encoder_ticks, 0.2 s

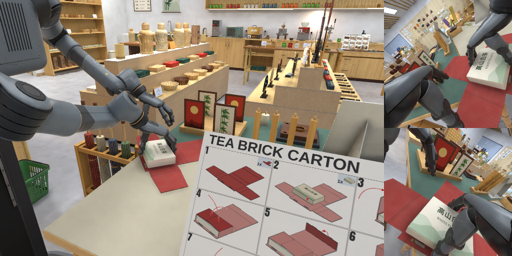R joints 52 -6 -97 72 13 -55 82, 383 283 33, -3 5 -100, 82 57 1, 96, tips 17 -14 121, 29 103 124, 6 99 125, -17 100 122. L joints -54 56 1 122 17 -16 37, 326 432 72, 14 -5 -99, -99 -3 -14, 96, tips 17 13 122, 29 -106 123, 6 -107 125, -18 -107 121. Torso joints 764. Base. Camera 690 -468 473, -21 89 -40, 97 23 1
2641,1985,945,2862,2197,1419,2986,96,17,-14,121,29,103,124,6,99,125,-17,100,122,1439,2686,2057,3432,2247,1862,2470,96,17,13,122,29,-106,123,6,-107,125,-18,-107,121,764,0,0,2048

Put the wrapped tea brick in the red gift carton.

2651,1984,931,2857,2202,1426,3001,83,19,26,125,35,87,128,4,84,124,-21,92,123,1438,2685,2058,3433,2246,1862,2470,96,17,13,122,29,-106,123,6,-106,125,-18,-107,121,764,0,0,2048
